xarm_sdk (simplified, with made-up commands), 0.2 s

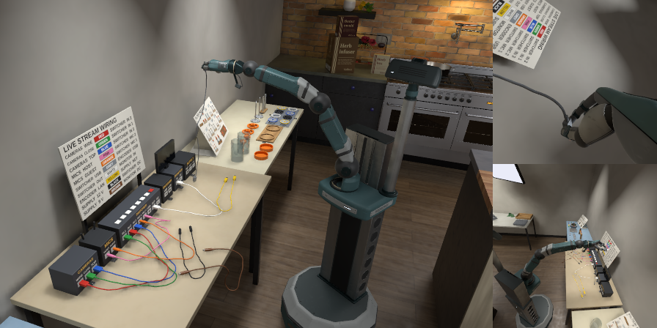R 445 -628 1525, -1 -97 -24, 93 -10 35, 3, tips 20 34 124, 19 59 125, 7 45 62. Base. Camera 1528 980 2043, -57 -67 -48, -77 63 3
arm.set_servo_cartesian([444.9, -628.0, 1525.5, 124.3, 64.8, 30.9])
arm.set_gripper_position(30)
arm.move_thumb(20.3, 34.0, 123.9)
arm.move_index(18.5, 59.4, 125.3)
arm.move_middle(6.9, 45.2, 62.3)
base.move(0.0, 0.0, 0.0)

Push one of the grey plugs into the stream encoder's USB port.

arm.set_servo_cartesian([403.0, -620.9, 1494.3, 142.7, 65.0, 45.2])
arm.set_gripper_position(0)
arm.move_thumb(22.6, 58.3, 113.8)
arm.move_index(20.0, 34.7, 113.5)
arm.move_middle(6.9, 45.2, 62.2)
